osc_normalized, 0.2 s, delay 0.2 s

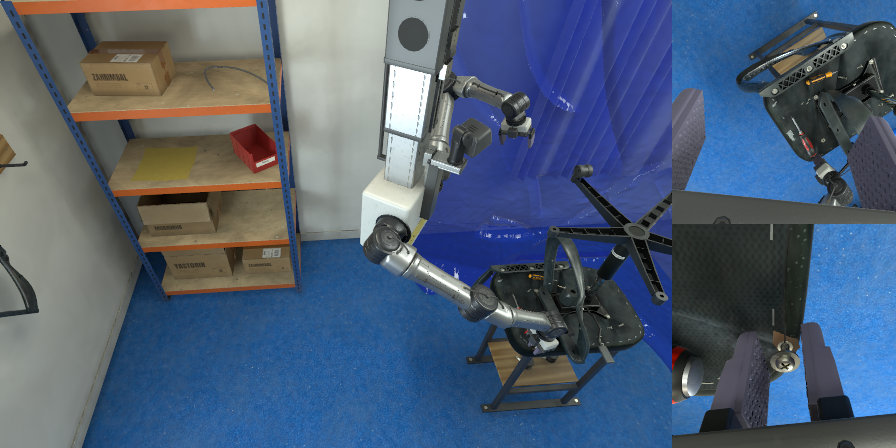R 637 -28 97, 0 0 -100, 74 -68 0, 24. L 282 451 640, 25 22 -94, 97 -9 24, 94. Base. Camera 385 -1086 1585, -37 60 -72, 86 51 -1

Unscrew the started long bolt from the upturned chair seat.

[0.000, 0.000, 0.000, 0.001, 0.001, -0.665, 0.49, 0.000, 0.000, 0.000, 0.000, 0.000, 0.000, -1.00, 0.000, 0.000, 0.000]
